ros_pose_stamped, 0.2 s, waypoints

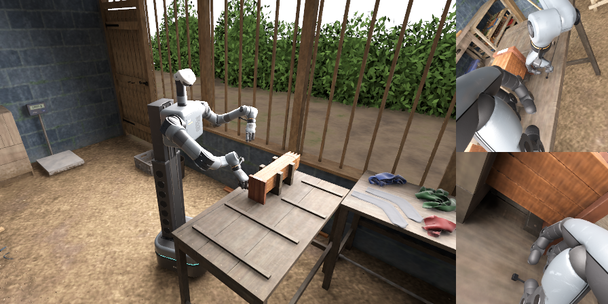R 485 -22 827, 0 0 -100, 85 -52 0, 9, tips 17 29 108, 26 64 109, 6 44 75, -13 41 67. L 425 271 1039, -1 -1 -100, -29 96 0, 6, tips 17 -30 107, 25 -62 109, 6 -44 75, -13 -41 66. Base. Camera 873 -1435 1815, -30 85 -44, 94 34 0
right_pose: {position: {x: 0.4851, y: -0.0221, z: 0.8274}, orientation: {x: 0.873, y: 0.488, z: 0.001, w: 0.001}}
right_gripper: {position: 0.0089}
right_thumb: {thumb_x: 0.0169, thumb_y: 0.0286, thumb_z: 0.1077}
right_index: {index_x: 0.0255, index_y: 0.0640, index_z: 0.1092}
right_middle: {middle_x: 0.0056, middle_y: 0.0438, middle_z: 0.0749}
right_ring: {ring_x: -0.0131, ring_y: 0.0407, ring_z: 0.0668}
left_pose: {position: {x: 0.4252, y: 0.2714, z: 1.0394}, orientation: {x: 0.145, y: -0.989, z: 0.002, w: 0.004}}
left_gripper: {position: 0.0062}
left_thumb: {thumb_x: 0.0175, thumb_y: -0.0302, thumb_z: 0.1072}
left_index: {index_x: 0.0253, index_y: -0.0621, index_z: 0.1087}
left_middle: {middle_x: 0.0056, middle_y: -0.0439, middle_z: 0.0749}
left_ring: {ring_x: -0.0131, ring_y: -0.0405, ring_z: 0.0664}
base: {forward: 0.0000, left: 0.0000, turn_left: 0.000}

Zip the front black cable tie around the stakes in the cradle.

right_pose: {position: {x: 0.4857, y: -0.0205, z: 0.8230}, orientation: {x: 0.873, y: 0.488, z: 0.001, w: 0.001}}
right_gripper: {position: 0.0091}
right_thumb: {thumb_x: 0.0168, thumb_y: 0.0284, thumb_z: 0.1077}
right_index: {index_x: 0.0262, index_y: 0.0640, index_z: 0.1092}
right_middle: {middle_x: 0.0056, middle_y: 0.0430, middle_z: 0.0741}
right_ring: {ring_x: -0.0133, ring_y: 0.0409, ring_z: 0.0664}
left_pose: {position: {x: 0.4250, y: 0.2713, z: 1.0395}, orientation: {x: 0.145, y: -0.989, z: 0.002, w: 0.004}}
left_gripper: {position: 0.0064}
left_thumb: {thumb_x: 0.0169, thumb_y: -0.0298, thumb_z: 0.1071}
left_index: {index_x: 0.0256, index_y: -0.0628, index_z: 0.1087}
left_middle: {middle_x: 0.0056, middle_y: -0.0439, middle_z: 0.0750}
left_ring: {ring_x: -0.0132, ring_y: -0.0405, ring_z: 0.0665}
